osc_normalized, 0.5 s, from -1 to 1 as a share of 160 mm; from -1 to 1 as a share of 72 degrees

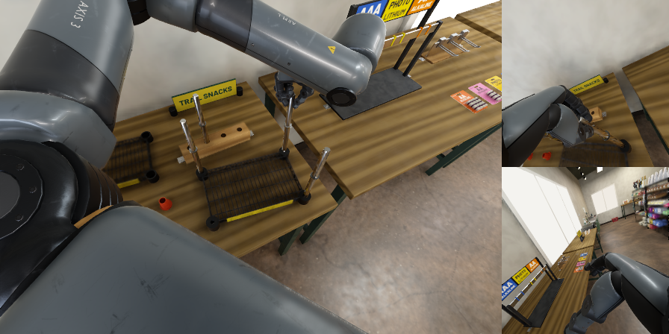R 466 -345 410, 59 61 -53, 72 -70 0, 96, tips 17 -13 122, 29 106 123, 6 107 125, -18 107 121. L 549 150 250, 2 2 -100, -27 -96 -2, 6, tips 16 -36 123, 25 -58 125, 6 -57 124, -13 -42 57. Base. Camera 111 32 644, 47 25 -85, 47 -88 0

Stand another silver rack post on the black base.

[0.000, 0.000, 0.000, 0.000, 0.000, 0.000, -1.00, 0.000, 0.000, 0.000, 0.000, 0.000, 0.000, 0.000, 0.000, 0.000, 0.000, 0.000, 0.000, 0.001, 0.002, -0.037, 0.000, 0.000, 0.000, 1.00, 0.000, 0.000, 0.000, 0.000, 0.000, 0.000, 0.000, 0.000, 0.000, 0.000, 0.000, 0.000, 0.000, 0.000, 0.000]
